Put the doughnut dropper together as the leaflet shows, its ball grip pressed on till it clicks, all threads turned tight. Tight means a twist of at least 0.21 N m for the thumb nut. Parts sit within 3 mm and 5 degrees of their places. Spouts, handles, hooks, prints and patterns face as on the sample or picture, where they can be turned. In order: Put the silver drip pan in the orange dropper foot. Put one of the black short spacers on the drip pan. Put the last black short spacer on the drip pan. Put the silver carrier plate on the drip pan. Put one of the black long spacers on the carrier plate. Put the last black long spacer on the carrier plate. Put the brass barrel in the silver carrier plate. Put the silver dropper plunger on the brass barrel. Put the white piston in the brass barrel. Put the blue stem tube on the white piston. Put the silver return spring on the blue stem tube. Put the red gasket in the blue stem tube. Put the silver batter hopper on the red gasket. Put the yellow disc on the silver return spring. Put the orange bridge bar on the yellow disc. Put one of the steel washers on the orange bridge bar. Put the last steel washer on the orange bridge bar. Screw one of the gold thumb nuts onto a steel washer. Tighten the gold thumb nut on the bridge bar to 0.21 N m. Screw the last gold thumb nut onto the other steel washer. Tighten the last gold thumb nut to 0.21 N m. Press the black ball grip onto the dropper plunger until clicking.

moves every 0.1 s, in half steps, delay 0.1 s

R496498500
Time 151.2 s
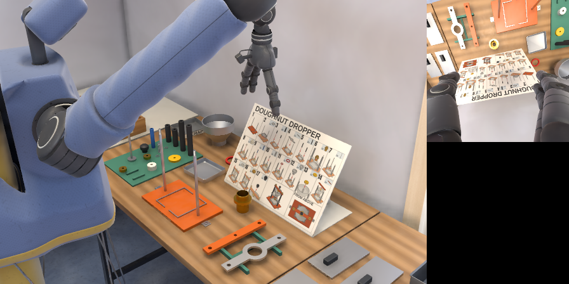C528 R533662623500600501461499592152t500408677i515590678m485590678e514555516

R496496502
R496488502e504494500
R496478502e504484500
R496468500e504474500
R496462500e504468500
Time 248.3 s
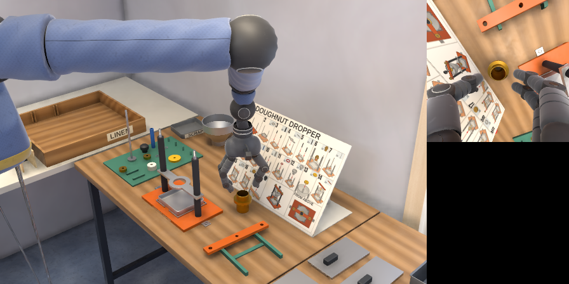C528 R518730609500600500401500490061t500457676i515541678m485541678e514583519

hold
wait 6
R498506500t500504500i500495500m500495500
R498518500
R498532498t500505500
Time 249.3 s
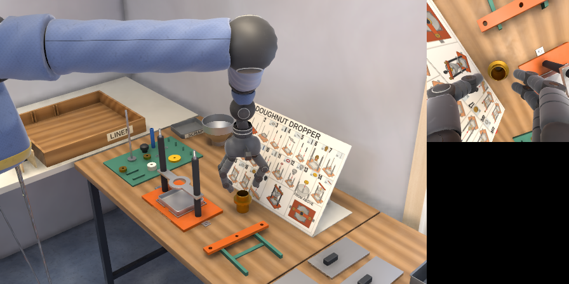C528 R518731609500600500401500490060t500458676i515541678m485541678e514584519

R498540498t500504500i500497500m500496500
R498534500t500502500i500499500m500499500
R496522500t500505499i500495499m500495499
R496508500t500499500i500500501m500501500
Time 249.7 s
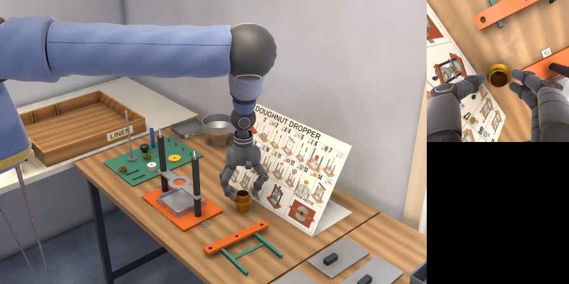C528 R518739608500600500401500490050t500463676i515536678m485536678e514589521

Ri500501500m500501500
Rt500498501
Ri500501500
Rt500504500i500496500m500496500
Rt500505500m500495500
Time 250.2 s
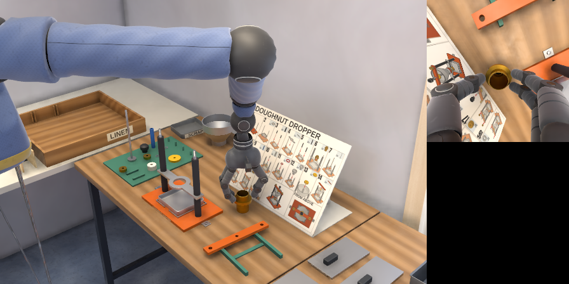C528 R518740608500600500401500490051t500463677i515536678m485536678e514590521

Rt500505500i500495500m500495500
Rt500505500i500495500m500495500
Rt500499500i500495500m500495500
Rt500499500i500495500m500495500
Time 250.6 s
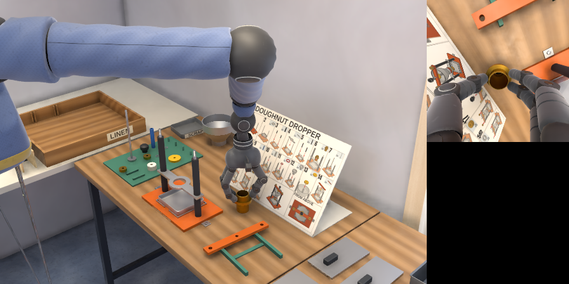C528 R518740608500600500401500490040t500468677i515531678m485531678e514590521

Ri500495500m500495500
Ri500495500m500495500
Ri500495500m500495500
Ri500495500m500495500
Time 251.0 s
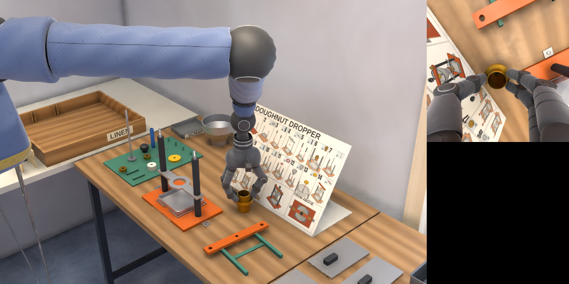C528 R518740608500600500401500490038t500466677i515527678m485526678e514590521

Ri500494500m500494500
Rt500501500i500500499m500494500
Ri500501500m500494500
Rt500505499i500497499m500497499
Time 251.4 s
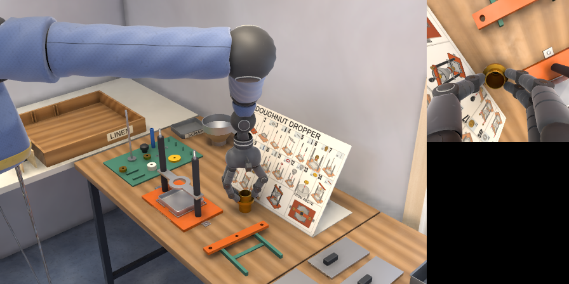C528 R518740608500600500401500490037t500463677i515524678m485523679e514589521

Rt500513497i500490498m500492497
Rt500520494i500485496m500487495
Rt500523493i500484495m500484494
hold
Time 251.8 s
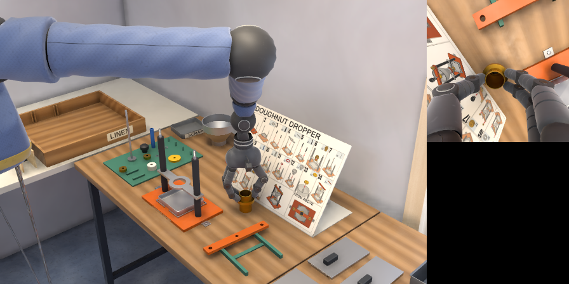C528 R518740608500600500401500490036t500465677i515523678m485522679e514589521

Rt500521494
Ri500483494
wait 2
R496498500
R496490500
R494478500
R486456503
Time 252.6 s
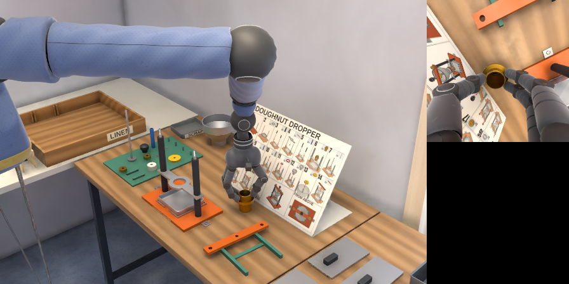C528 R518739608500600500401500490035t500465676i515523679m485523679e514589521

R474438507e502466500
R451430517
R429430524
R413438528
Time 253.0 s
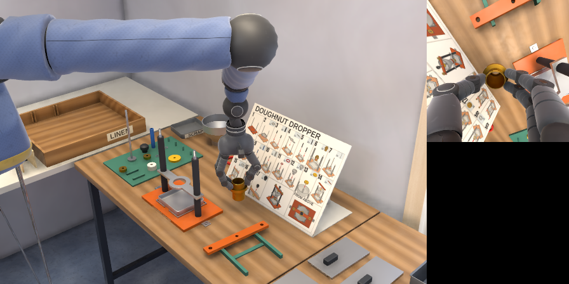C528 R511727611500600500401500490035t500465676i515523679m485523679e514583520

R409446529498500500500
R405450527e498484536
R401454521e498482534
R397464519e496488542
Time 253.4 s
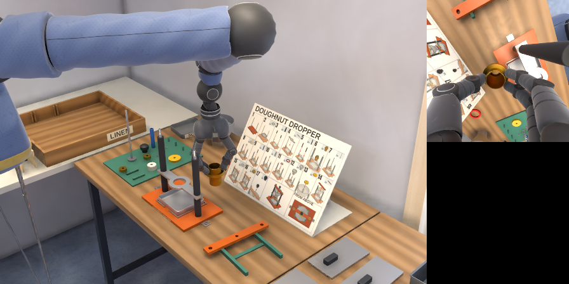C528 R492716617501600500401501490035t500465676i515523679m485523679e514578525

R399476517e496498544
R411488517e496508542
R427498514e496512538
R448502509e497508526
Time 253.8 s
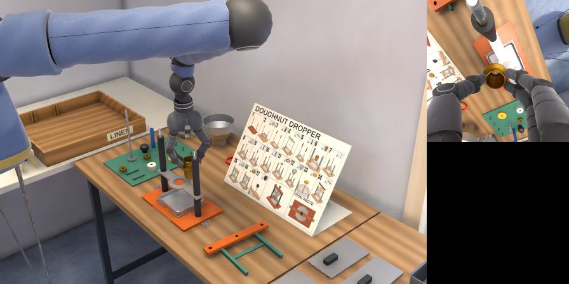C528 R472713621500600500401500490035t500466676i515523679m485523679e513577535

R466500504
hold
R494496500
hold
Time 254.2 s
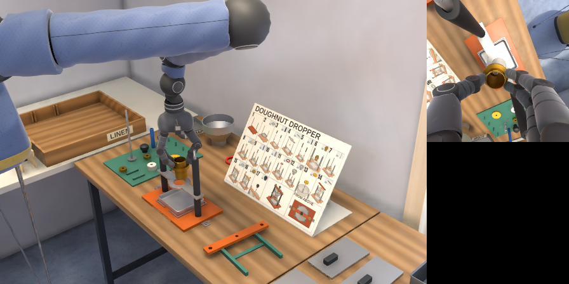C528 R467713622500600500401500490035t500466676i515523679m485523679e513578540

hold
hold
hold
R496494500
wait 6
R496498492
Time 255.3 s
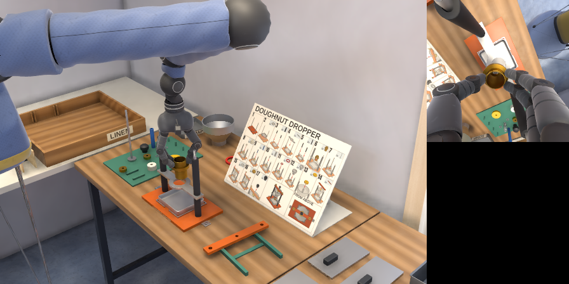C528 R466713622500600500401500490035t500466676i515523679m485523679e513578540

R493500484498500502500
R493506482498500504500
R493510484498500504500
R493516490
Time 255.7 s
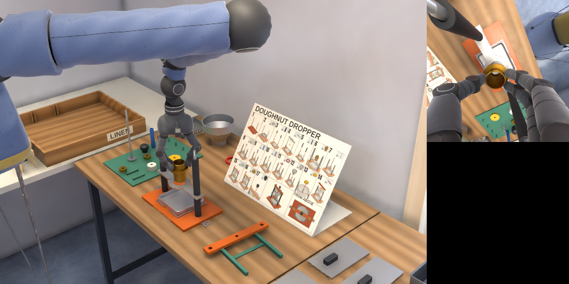C528 R466715619498600499401498490035t500466676i515523679m485523679e513579538

R496518496
R496520500
R498520502
R498520500
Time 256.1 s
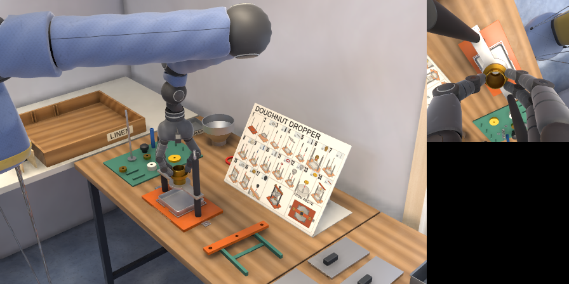C528 R465720618497600499401497490035t500466676i515523679m485523679e513582537

R496520498
R496516500e502510498
R496512500
R498504502
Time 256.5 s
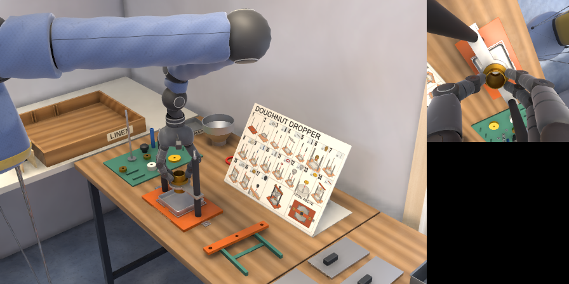C528 R465725618497600499401497490035t500466676i515523679m485523679e513585538

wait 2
R496496500
R496498500i500484494
Rt500513496i500492496m500492496
Rt500501499i500506499m500507499
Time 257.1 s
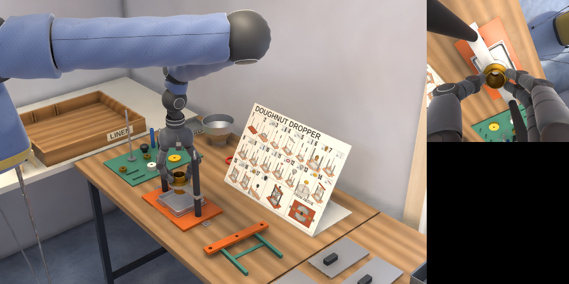C528 R465725618497600499401497490035t500466676i515524679m485523679e513586539

Rt500492500i500517499m500517499
Rt500490501i500518500m500518500
Rt500490501i500514500m500514500
Rt500495500i500506500m500506500
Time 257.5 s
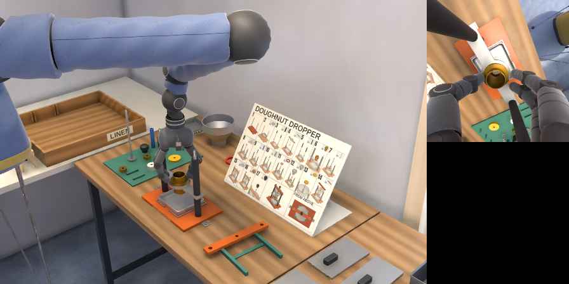C528 R465725618497600499401497490057t500459677i515539678m485538678e513586539

Rt500499500i500501500
Rt500501500
hold
R498496500
R498490500
R498484500
R498472500
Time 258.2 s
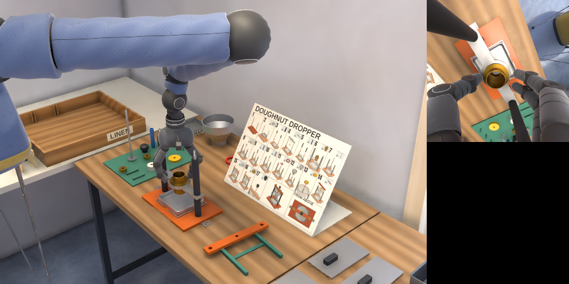C528 R465725618497600499401497490062t500457677i515541678m485542678e513586539

R498464500
R498468500
R496480498
R498490500
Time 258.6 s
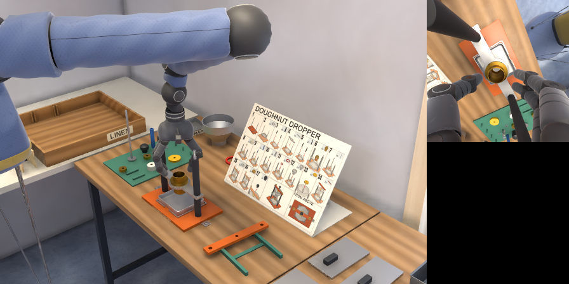C528 R466719618497600499401497490062t500457677i515541678m485542678e513582537

hold
hold
R496496500
hold
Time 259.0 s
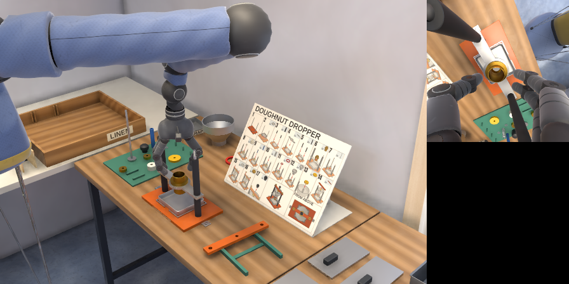C528 R466718618497600499401497490062t500457677i515541678m485542678e513582537

hold
R492490502t500508500i500492500m500491500
R484478507t500512500i500488500m500488500e500484504
R471460516t500512500i500488500m500488500e497478518
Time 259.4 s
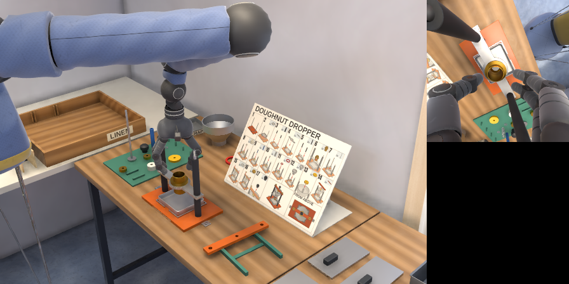C528 R465717618497600499401497490055t500460677i515538678m485538678e513581537

R459444522t500501500i500499500m500499500e495470526
R450428531t500510497i500493498m500492498e492464536
R448416543t500504500i500496500m500496500e488452547
R457422558t500509498i500493499m500493499e485454557
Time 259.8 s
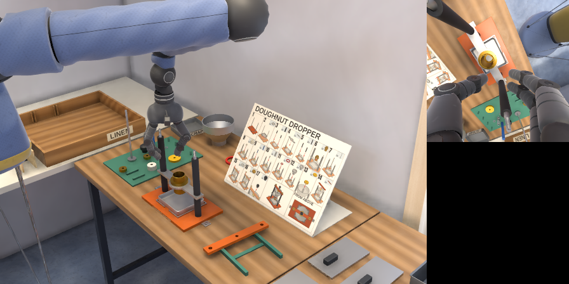C528 R457704624497600499401497490036t500471676i515529677m485529678e512574543

R472434574t500519494i500485496m500485496e481462563
R472456588t500502500i500498500m500498500e478478575
R467472596t500509498i500492498m500492498e476490581
R451484597t500489505i500507503m500507503e467498596
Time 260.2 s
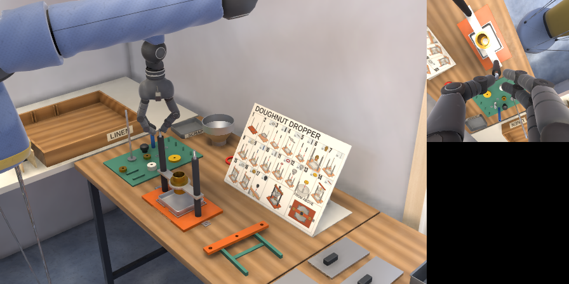C528 R450692641497600499401497490016t500482673i515520676m485520676e508566558

R439490595500500502500t500492503i500505502e463502596
R431494594498500502500
R431498592
R431500592m500501500
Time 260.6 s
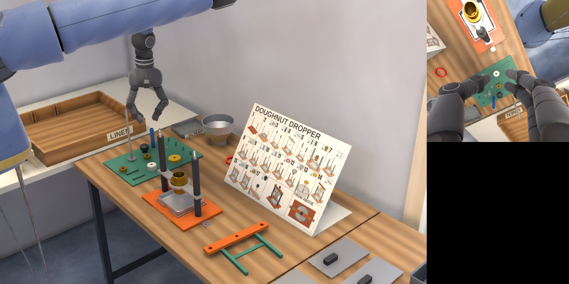C528 R438691661496600497401496490029t500474677i515525678m485525678e500565580

R433502592500500500500e447512593
R433502592498500502500e437490595
R434504589e427472594
R442508579e436488577
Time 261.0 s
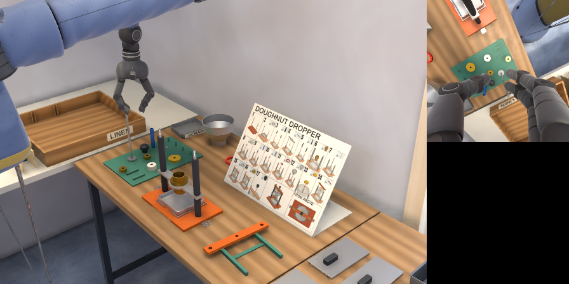C528 R424692681495600495401494490029t500473677i515525678m485525678e487566601

R453510566e451510559
R470508546500500502500
R483506525
R491502510
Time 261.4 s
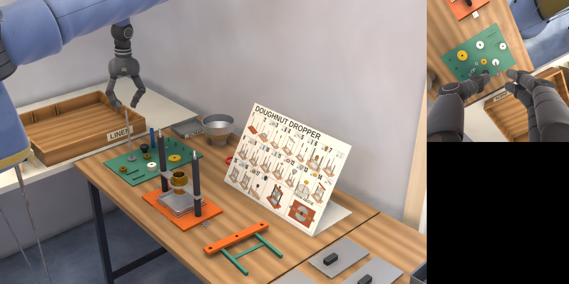C528 R416694694494600494401493490030t500473677i515525678m485525678e476565615

hold
R496496500
hold
hold
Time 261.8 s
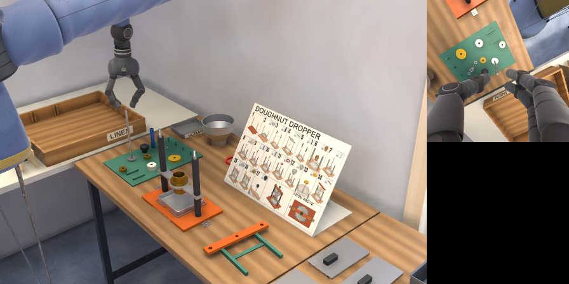C528 R416694695494600495401493490030t500473677i515525678m485525678e475566616

hold
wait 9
R498508500t500506500i500495500m500494500
R498518500
R496536502i500495500
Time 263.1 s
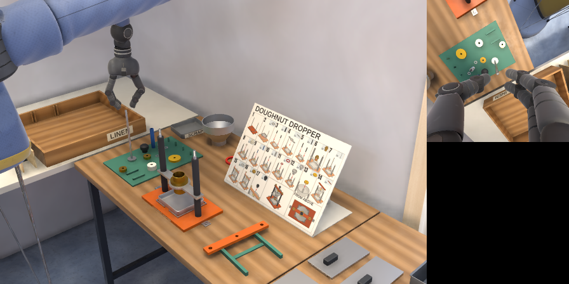C528 R416695695494600495401493490028t500474677i515525678m485525678e475566616

R496550504t500503499i500497499m500497499
R496560502t500508497i500494498m500494498
R496558502t500501500i500499500m500499500
R496556500e496536508
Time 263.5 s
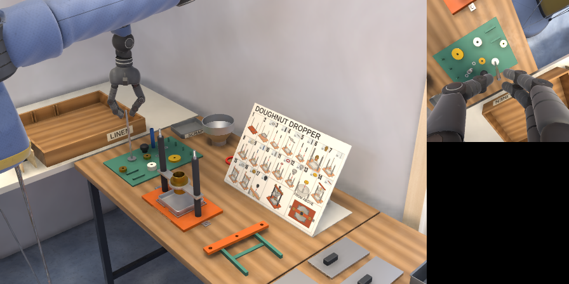C528 R416705695494600495401493490015t500481676i515519677m485519678e474574618

R498550500
R498538498
R496524500t500499500
R498510500
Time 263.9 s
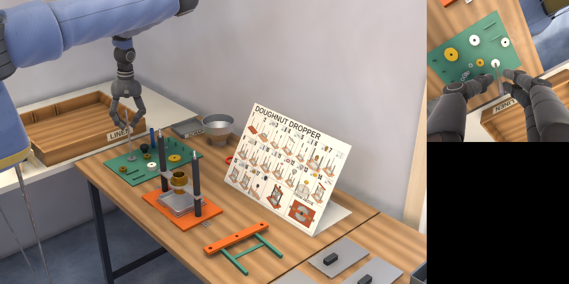C528 R415716695494600495401493490016t500480677i515519678m485518678e473580620

hold
hold
hold
Rt500505500i500496500m500495500
hold
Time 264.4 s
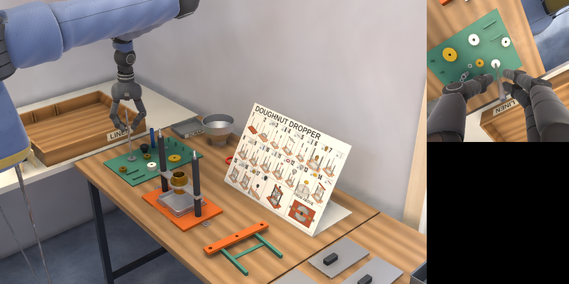C528 R416718695494600495401493490016t500480677i515519678m485518678e473581620

Rt500505500i500495500m500495500
Rt500505500i500495500m500495500
Rt500505500i500495500m500495500
Rt500505500i500495500m500495500
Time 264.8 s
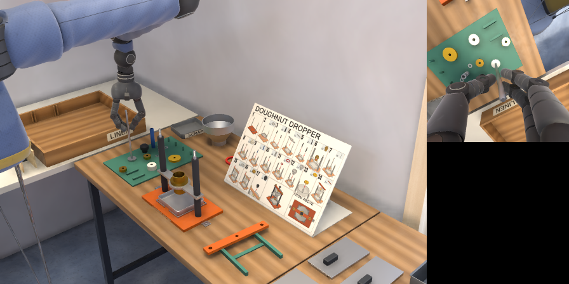C528 R416718695494600495401493490006t500485676i515514678m485513678e473581620

Rt500505500i500495500m500495500
Rt500510495i500492496m500492496
Rt500521488i500483491m500484492
Rt500529481i500475486m500479487
